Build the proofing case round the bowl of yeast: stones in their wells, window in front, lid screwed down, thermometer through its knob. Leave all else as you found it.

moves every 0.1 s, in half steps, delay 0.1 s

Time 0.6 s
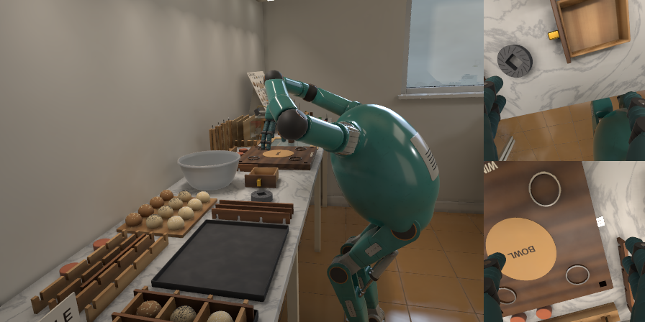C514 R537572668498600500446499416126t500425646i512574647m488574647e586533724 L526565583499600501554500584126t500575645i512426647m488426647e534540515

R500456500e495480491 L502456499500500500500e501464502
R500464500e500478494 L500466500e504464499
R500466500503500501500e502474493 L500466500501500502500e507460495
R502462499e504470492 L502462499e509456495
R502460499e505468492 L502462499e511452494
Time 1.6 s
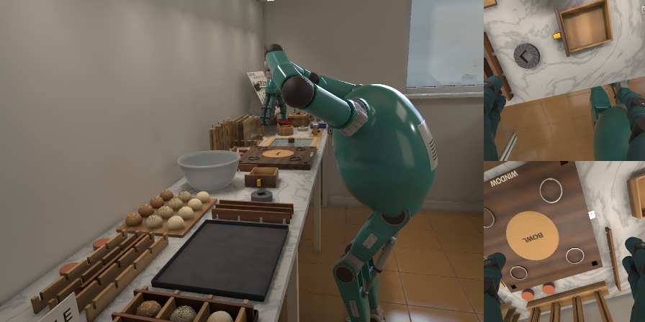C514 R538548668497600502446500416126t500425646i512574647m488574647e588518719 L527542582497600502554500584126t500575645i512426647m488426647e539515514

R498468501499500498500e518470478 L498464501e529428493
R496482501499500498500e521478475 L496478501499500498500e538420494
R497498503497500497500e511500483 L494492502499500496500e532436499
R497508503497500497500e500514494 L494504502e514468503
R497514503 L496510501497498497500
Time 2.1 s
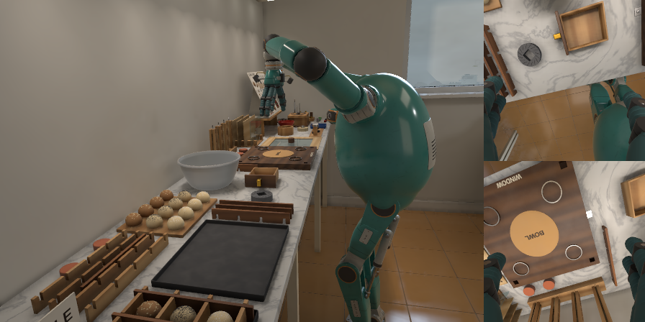C514 R537543668499600500446499416126t500425646i512574647m488574647e592511713 L527536583499600501554499584126t500575645i512426647m488426647e547496513

hold
L501496497501500502500
hold
hold
hold
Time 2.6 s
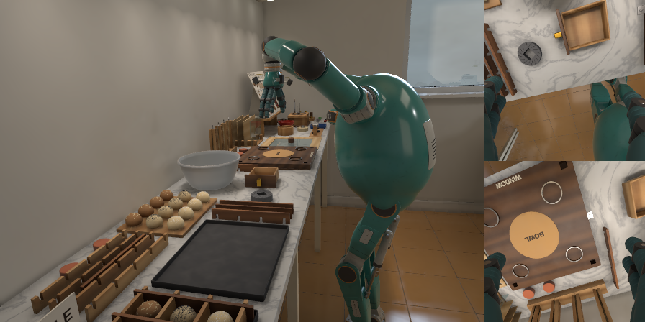C514 R537544668499600500446500416126t500425646i512574647m488574647e591514713 L526537583500600500554500584126t500575645i512426647m488426647e547496513

hold
hold
hold
hold
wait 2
L497498497502498499500
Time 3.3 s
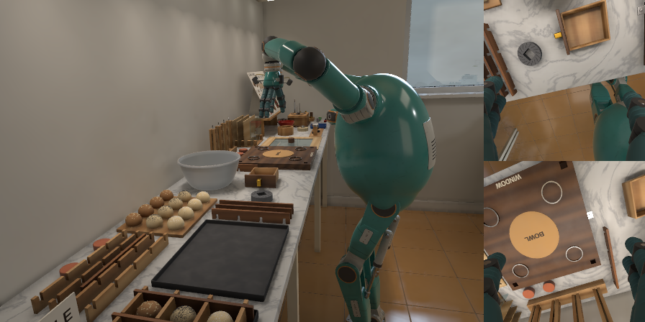C514 R537544669499600500446500416126t500425646i512574647m488574647e591514713 L526537583500600500554500584126t500575645i512426647m488426647e547496513

L492498496502496499500
L490500495503496501500
L489500493504494500500
L486500490506492500500
L481500490506492500500
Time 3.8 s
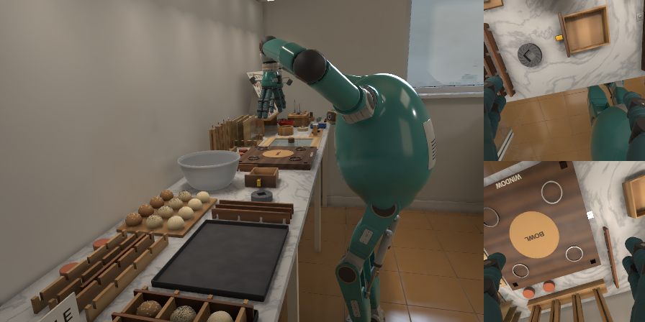C514 R537544669499600500446500416126t500425646i512574647m488574647e591514713 L524537582500600503550497586126t500575645i512426647m488426647e547498512

L479500489506492500500
L477502489506490498500
L477504489507490497500
L475506490507490497500
R500500500 L472506489507490497500
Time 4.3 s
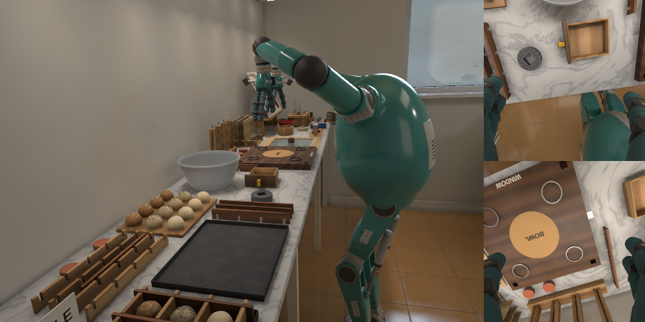C514 R537544669499600500446500416126t500425646i512574647m488574647e591514713 L518537579501599510543490590126t500575645i512426647m488426647e547502509

L469508492509490496500e494520489
L470512494509490496500e488526492
L470514499509492496500e483532494
L468514501509492495500e482528498
L466520506510492492500e478530504
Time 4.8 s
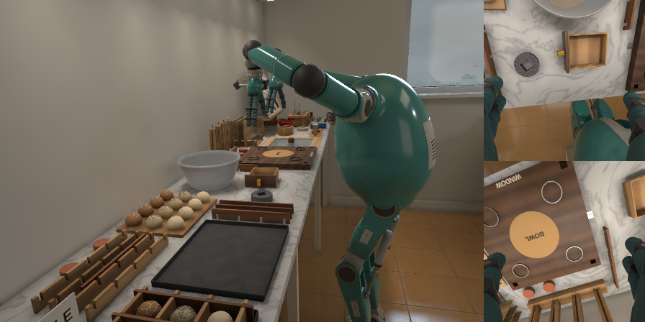C514 R537543669499600500446500416126t500425646i512574647m488574647e591514714 L510540578503598518535482592126t500575645i512426647m488426647e545508507

L467524510508494493500e476528509
L470524516506496493500e476526511
L471520519504498494500e474520516
L472522523504498494500e472516521
L474518527503498497500e474512521
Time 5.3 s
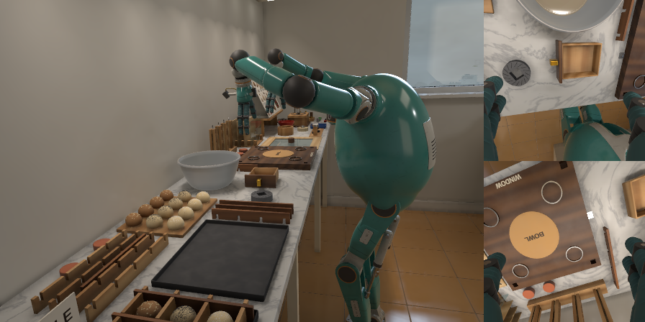C514 R537544669499600500446500416126t500425646i512574647m488574647e591514713 L502546582510596525529474592126t500575645i512426647m488426647e539515510

Re500500500 L477522530500500496500e471512526
L477518534499502496500e471508530
L477514536e470500535
L481512535497502499500e474496533
L483514534494504500500e475492535
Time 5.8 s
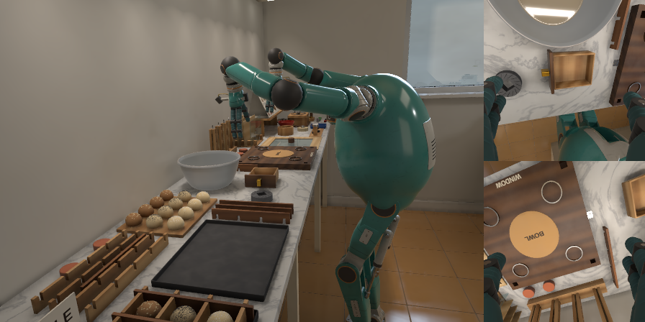C514 R537544669499600500446500416126t500425646i512574647m488574647e591513713 L496551590513596524529473592126t500575645i512426647m488426647e531517518

L483506534494504502500e477486536
L483506534493504503500e478486538
L483502530491504504500e482480537
L485500527491502504500e486476535
L486498525491502505500e487474535
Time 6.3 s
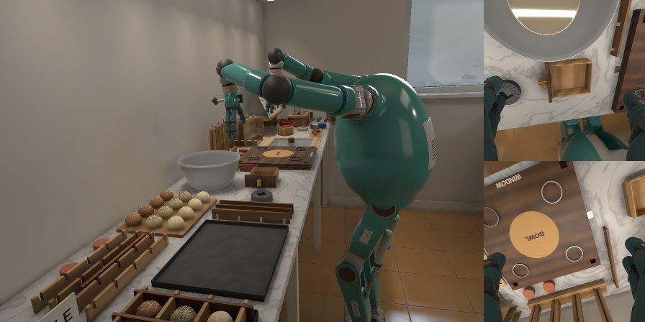C514 R537544669499600500446500416126t500425646i512574647m488574647e591513713 L491552599513598516533480592126t500575645i512426647m488426647e525514528

L487492522490502508500e490474531
L486494518490502508500e490478531
L487492516490502508500e495478526
L487488511492500507500e498470524
L488492509491500505500e500474522
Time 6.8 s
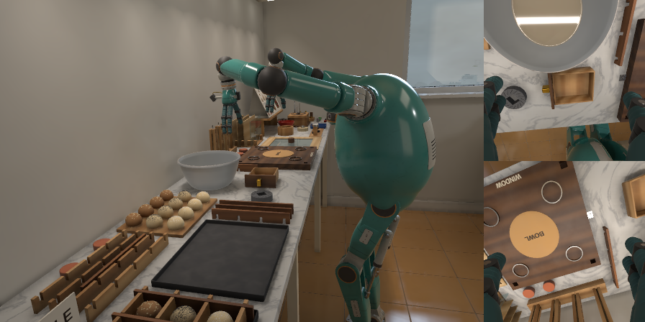C514 R537544669499600500446500416126t500425646i512574647m488574647e591513713 L487551604506600507535491593126t500575645i512426647m488426647e522507536

L489488506494500507500e500478517
L491490505494500507500e502482512
L491492504494500507500e500486513
L493490503e502486510
L497496503496500501500
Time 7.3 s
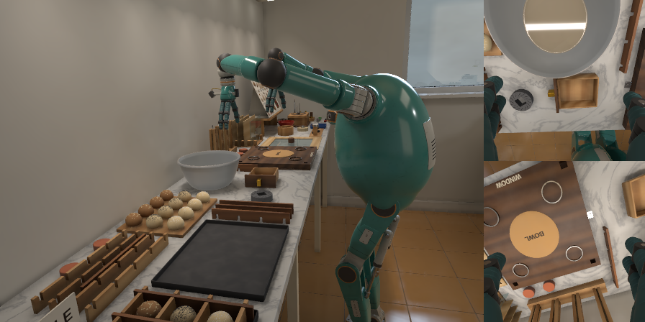C514 R537543669499600500446500416126t500425646i512574647m488574647e591513713 L484548605501600501535499594126t500575645i512426647m488426647e522502541

L499496503
hold
hold
hold
B499502502
B498506506
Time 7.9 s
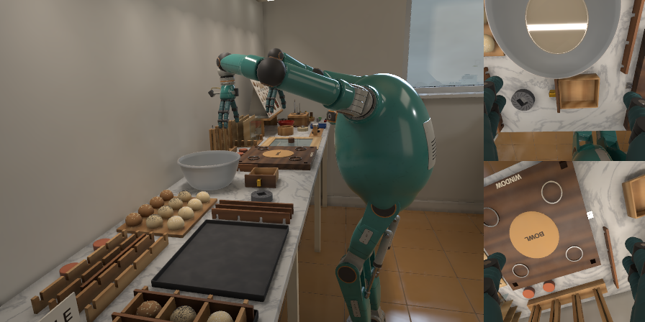C514 R537544669499600500446500416126t500425646i512574647m488574647e591514713 L484547606501600500535500594126t500575645i512426647m488426647e522501542

B497511511
B495517517
B493522522
B492527526
B490530530
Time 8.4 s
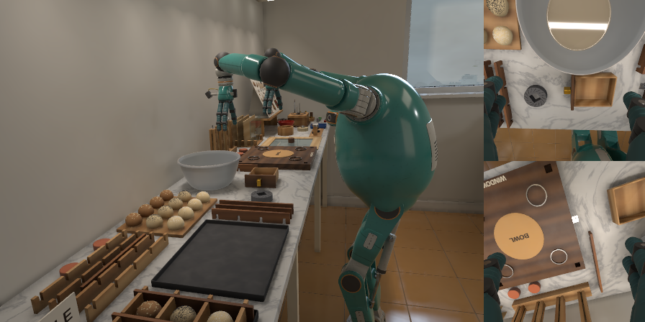C514 R532544655499600500451499413126t500425646i512574647m488574647e585514704 L482547589501600500530500595126t500575645i512426647m488426647e524501530

B489533533
B489534535
B489536536
B488536536
B488536536
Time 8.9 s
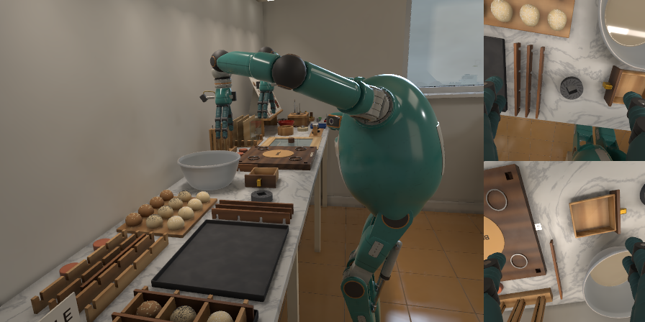C514 R523544623499600500463500407126t500425646i512574647m488574647e570513680 L482547551501600500517500599126t500575645i512426647m488426647e531501499

B489534534
B490532532
B490529529
B492525525
B493520521
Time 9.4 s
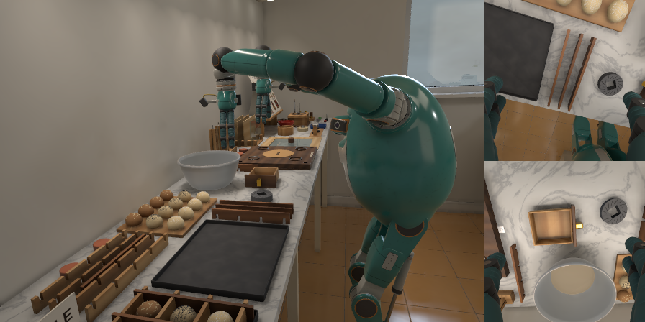C514 R519544592499600500474500403126t500425646i512574647m488574647e558513653 L487547516501600500505500600126t500575645i512426647m488426647e542501469

B495516516
B497511511
L499500503 B499505505
B500503503
B500505505
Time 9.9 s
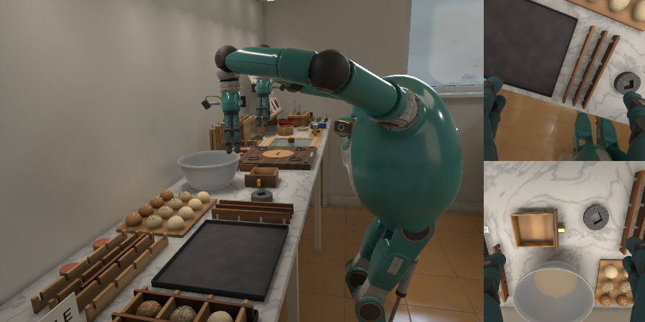C514 R518544580499600500479500402126t500425646i512574647m488574647e554513641 L490547503501600500501500600126t500575645i512426647m488426647e547501457

B501511511
B501517517
B501522521
B501527525
B501530529
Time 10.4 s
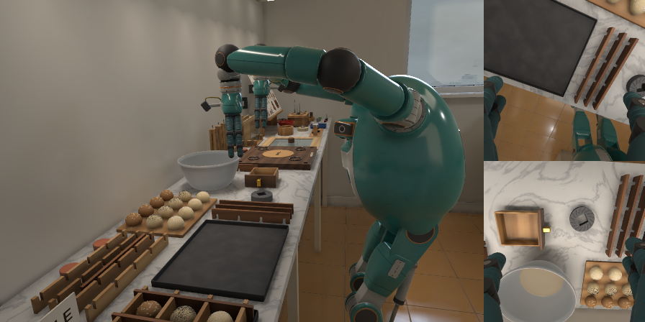C514 R515544567499600500484499401126t500425646i512574647m488574647e548514631 L491547488501600500495500600126t500575645i512426647m488426647e550501447

B501533532
B501535533
B502536535
B502537536
B501536535
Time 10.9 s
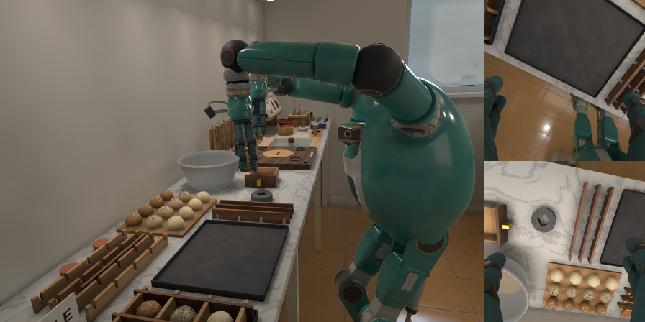C514 R511544535499600500497500400126t500425646i512574647m488574647e536514604 L497547454500600500483500599126t500575645i512426647m488426647e561501421

B501535534
B501533533
B501531530
B501528526
B501523522
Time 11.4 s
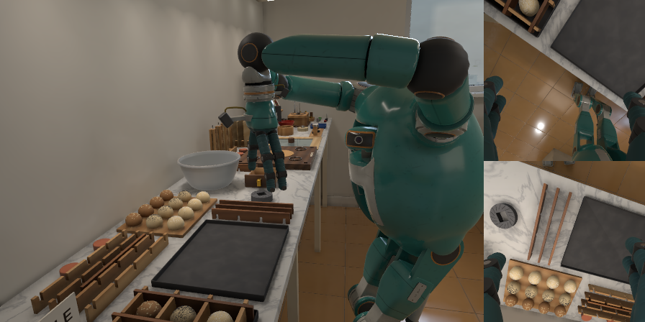C514 R511544503499600500509500400126t500425646i512574647m488574647e528513574 L507547421500600500471500596126t500575645i512426647m488426647e575501396

B501518518
L501498504498500501500 B501514514
B501508508
B501504504
B506504507
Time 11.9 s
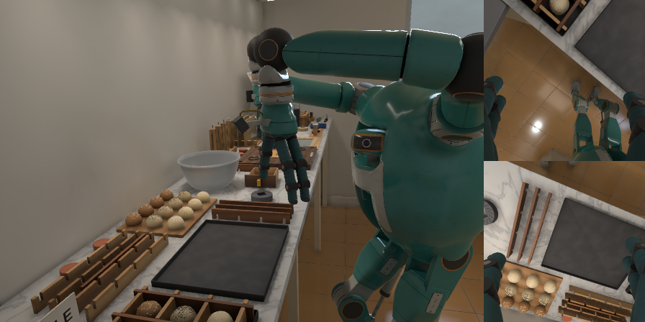C514 R512544489499600500514500401126t500425646i512574647m488574647e525513559 L513547407500600500466500594126t500575645i512426647m488426647e583501384

B516510517
B527518529
B537525539
B545530547
L497502497 B550534553
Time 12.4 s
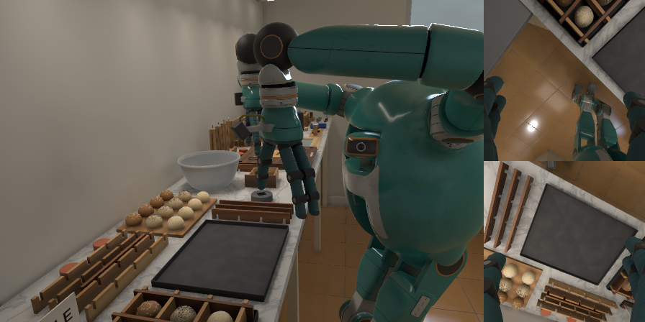C514 R503544469500600499523499403126t500425646i512574647m488574647e512514543 L512547387500600500457500590126t500575645i512426647m488426647e584501373

B552536556
B552537557
B550536556
B547532551
B541528545
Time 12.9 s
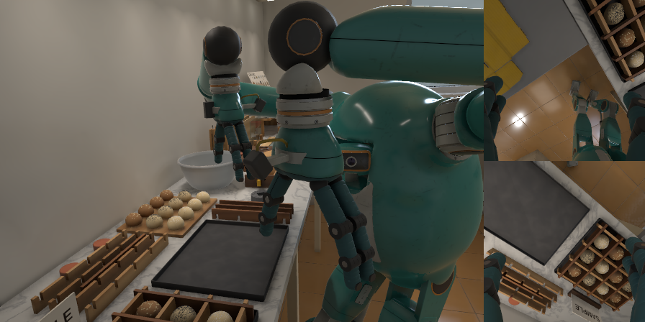C514 R490544421500600500543500410126t500425646i512574647m488574647e484513496 L516548343500600500439500579126t500575645i512426647m488426647e589501345

B533522536
B524516526
B513509514
hold
hold
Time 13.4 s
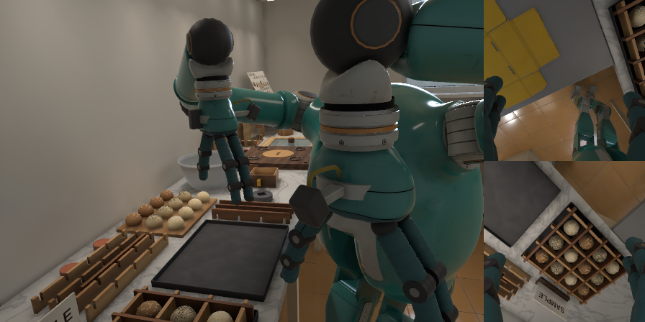C514 R488544397500600500552500415126t500425646i512574647m488574647e472513467 L521548322500600500431500573126t500575645i512426647m488426647e595501329

hold
hold
hold
hold
hold
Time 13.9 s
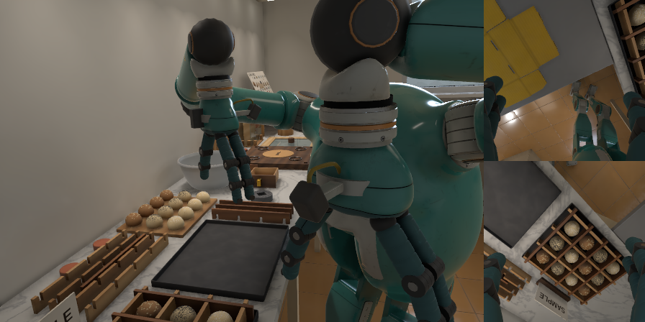C514 R488544398500600499552500415126t500425646i512574647m488574647e472514467 L521548323500600500432500573126t500575645i512426647m488426647e595501329

hold
hold
hold
R485508512500504500500t500507500i500493500m500493500e492494518
R467516527500510500500t500512500i500488500m500488500e483488541
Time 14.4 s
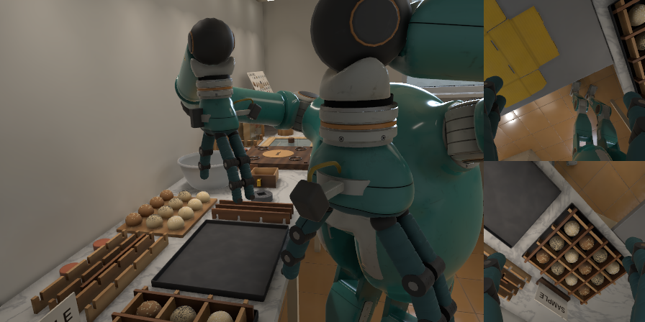C514 R488544398500600499552500414126t500425646i512573647m488573647e472514467 L521547323500600500432500573126t500575645i512426647m488426647e595501329

R447526546500516500500t500511500i500489500m500489500e476480567
R429536561500522500500t500509499i500490499m500490499e473478583
R416542572500526500500t500507500i500489500m500489500e472496590
R409544577500528500500t500506500i500489500m500489500e473516587
R406548580500528500500t500506500i500490500m500490500e478526583
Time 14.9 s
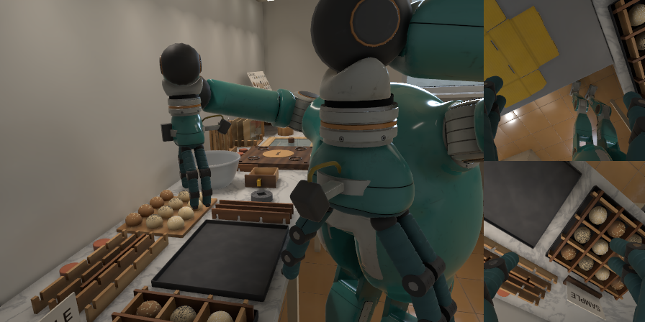C514 R470553413500600499535500406097t500441646i512555647m488555647e466510485 L521547323500600500432500573126t500575645i512426647m488426647e595501329

R406548580500528500500t500507500i500496500m500496500
R408546579500528500500t500507500i500496500m500496500
R408548579502528499500t500499500i500497500m500497500
R407546578502528499500t500510500i500487499m500487499
R405548578501528502500t500503500i500499500m500499500
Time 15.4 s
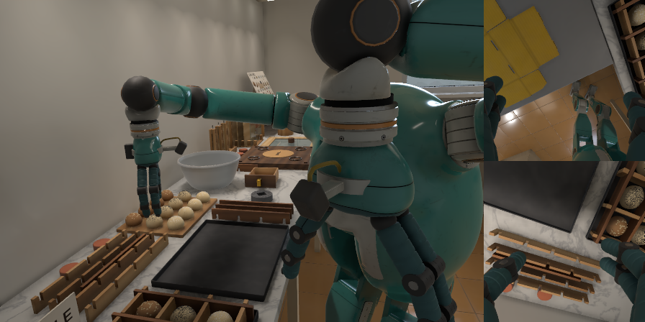C514 R445565434500600500509500400082t500448646i512547647m488547647e462518505 L521547323500600500432500573126t500575645i512426647m488426647e595501329

R408548579501528502500t500508500i500497500m500497500e502516546
R408548579500528500500t500499499i500506500m500506500e503514537
R407546578500528500500i500504500m500504500e502518527
R407550578501528502500
R409548577501528502500t500499500
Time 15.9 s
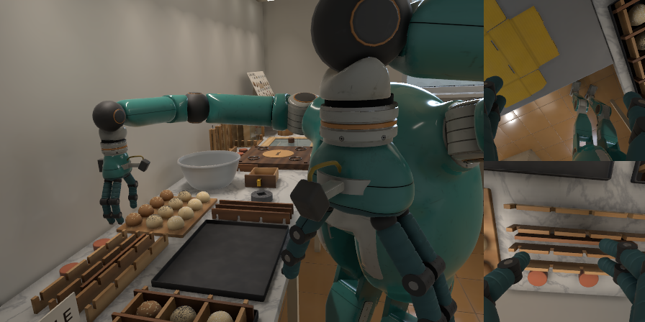C514 R419579455501600500483500401076t500453645i512546647m488546647e462523517 L521548323500600500432500573126t500575645i512426647m488426647e595501329

R409546577501528502500
R418546571500526500500
R429544561500524500500
R446536544501518502500
R466528528503512501500
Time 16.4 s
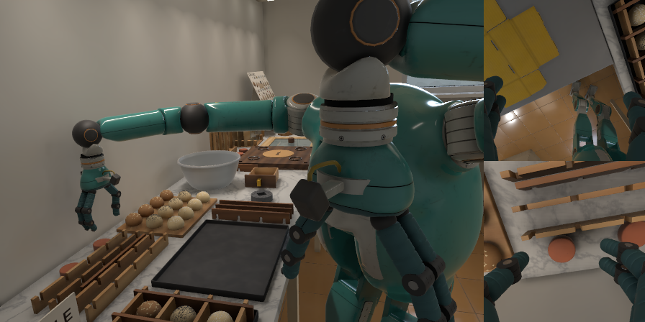C514 R397591474501600499459500409078t500452645i512547647m488547647e461530513 L521547323500600500432500573126t500575645i512426647m488426647e595501329

R485514512
R496504501501502502500
hold
hold
R496518500501500504500t500504500i500496500m500496500
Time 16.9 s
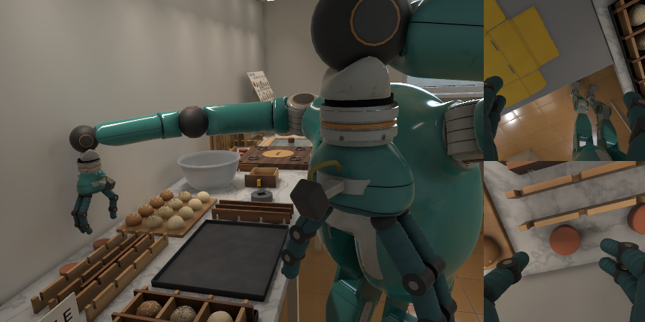C514 R394594476500600500456500410078t500452645i512547647m488547647e461533509 L521547323500600500432500573126t500575645i512426647m488426647e595501329

R494540500503500507500i500497500m500497500
R496554501505500507500i500497500m500497500
R496556501502500506500
R496550501501500504500t500507500i500494500m500494500
R498540501t500503500i500497500m500497500
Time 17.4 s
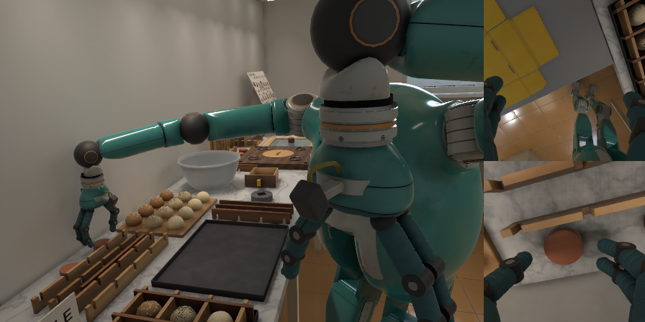C514 R392605476495600502456500410071t500456645i512544647m488544647e461538510 L521547323500600500432500573126t500575645i512426647m488426647e595501329

R500522500t500505500i500496500m500496500
Rt500499500i500499500m500499500
Rt500499500
Rt500504500i500496500m500496500
Ri500495500m500495500
Rt500505500i500495500m500495500
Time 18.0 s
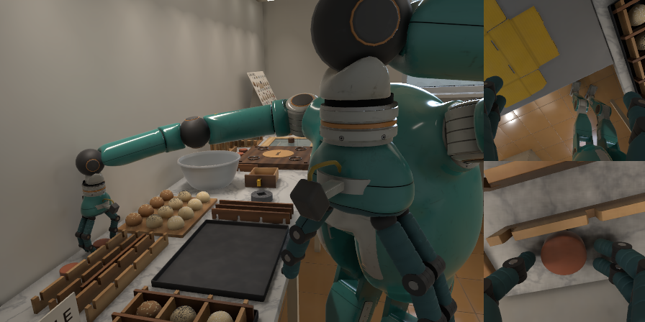C514 R392609476495600503456500410062t500460645i512539647m488539647e461540509 L521547323500600500432500573126t500575645i512426647m488426647e595501329

Rt500505500i500495500m500495500
Rt500505500i500495500m500495500
Rt500505500i500495500m500495500
Rt500505500i500495500m500495500
Rt500501500i500495500m500495500
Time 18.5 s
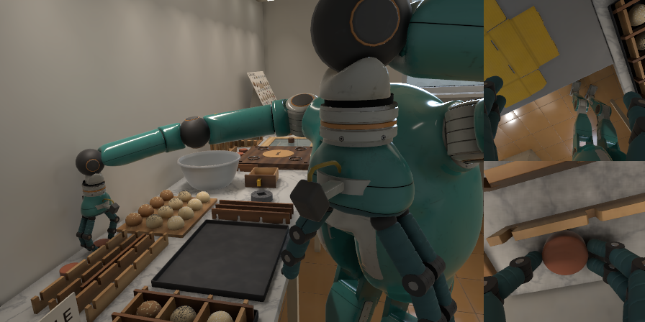C514 R392609476495600503456500410047t500467646i512532647m488532647e461540509 L521547323500600500432500573126t500575645i512426647m488426647e595501329

Rt500503499i500498499m500498499
Rt500509498i500494499m500494499
Rt500516496i500490498m500490498
Rt500517495i500488497m500489497
Rt500516496i500487497m500487497
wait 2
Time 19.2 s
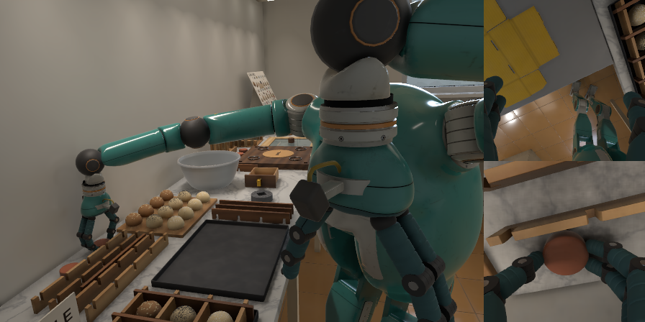C514 R392609476495600503456500410043t500470645i512530647m488530647e461540509 L521547323500600500432500573126t500575645i512426647m488426647e595501329

R500478500
R501456497
R512432493
R531422486e502452540
R556428473
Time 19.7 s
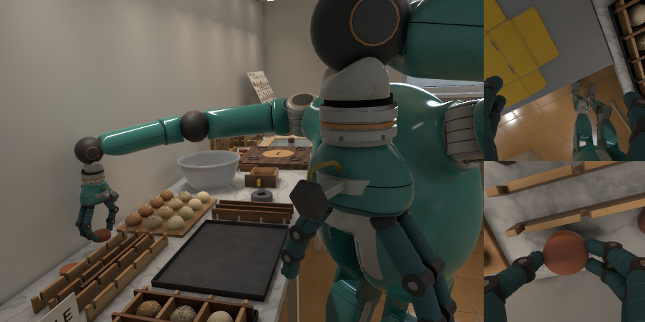C514 R394599475494600503456500410043t500470645i512530647m488530647e461536512 L521547323500600500432500573126t500575645i512426647m488426647e595501329

R578446462
R591460457
R592462455
R594466454
R594468454
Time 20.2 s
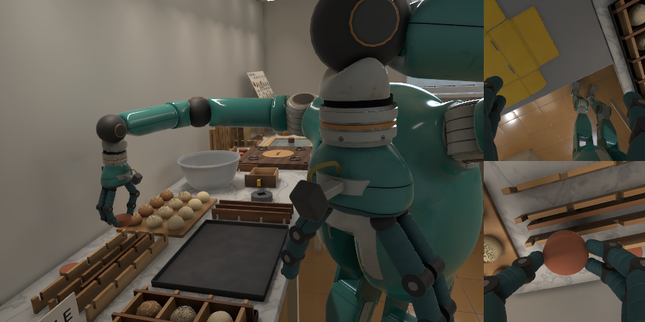C514 R416585465494600503456500410043t500470645i512530647m488530647e463527524 L521547323500600500432500573126t500575645i512426647m488426647e595501329

R594470454e504480505
R594472454e501478497
R592474455
R586480457
R565486467500498500500
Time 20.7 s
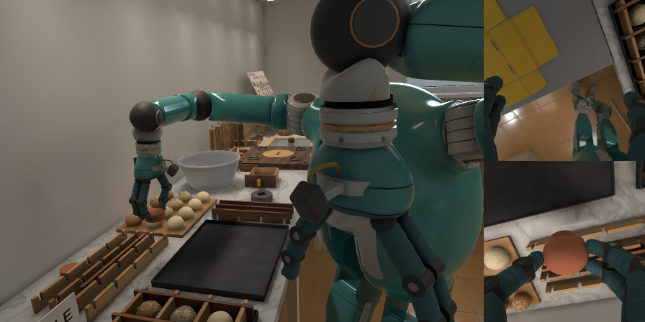C514 R442578454495600503456500410043t500470645i512530647m488530647e463522525 L521548323500600500432500573126t500575645i512426647m488426647e595501329

R544498479
R522502490
R507502495
hold
hold
hold
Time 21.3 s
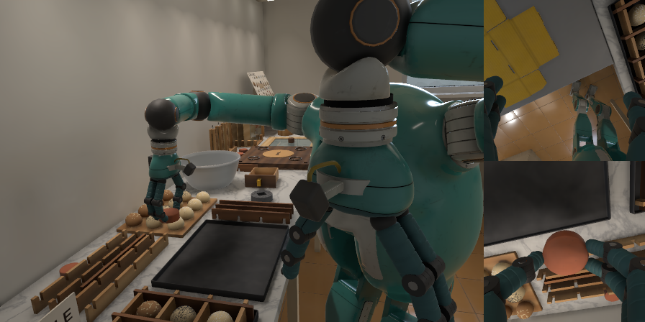C514 R450577450495600503456500410043t500470645i512530647m488530647e463522523 L521547323500600500432500573126t500575645i512426647m488426647e595501329

B500500495
B501500487
B502499478
B502499469
B502499460
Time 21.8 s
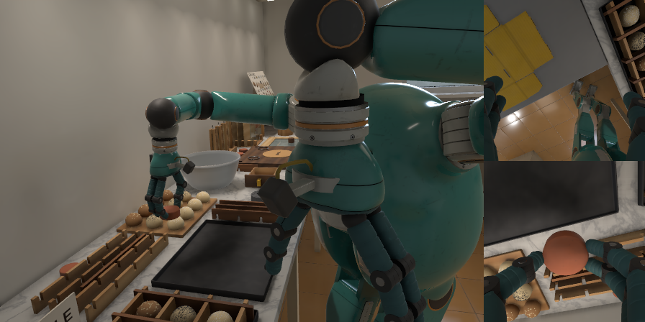C514 R449577455495600503452500412043t500470645i512530647m488530647e465522527 L514547326500600500435500576126t500575645i512426647m488426647e590501328

B503499452
B504499445
B504499439
B505499433
B505499427
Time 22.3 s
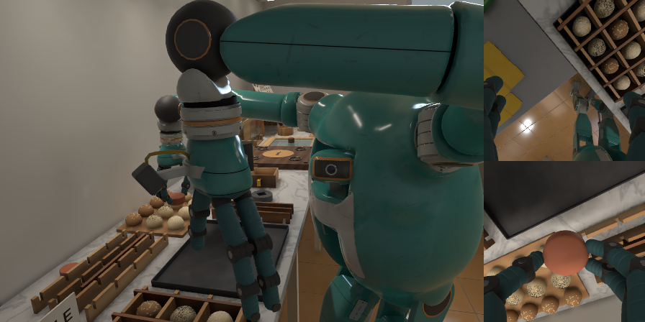C514 R449577481495600504436500423043t500470645i512530647m488530647e478522547 L487547341500600500452500587126t500575645i512426647m488426647e564501328

B505498423
B505498421
B506498419
B506498418
B505498418
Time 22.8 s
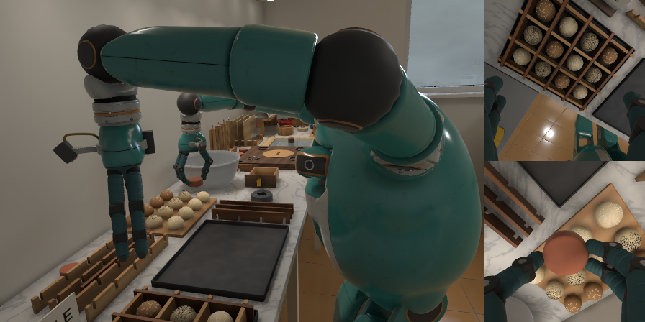C514 R458577518497600505416500445043t500470645i512530647m488530647e504522572 L454547372500600500479500598126t500575645i512426647m488426647e524501338

B505498419
B505498421
B505499424
B505499429
B505499434
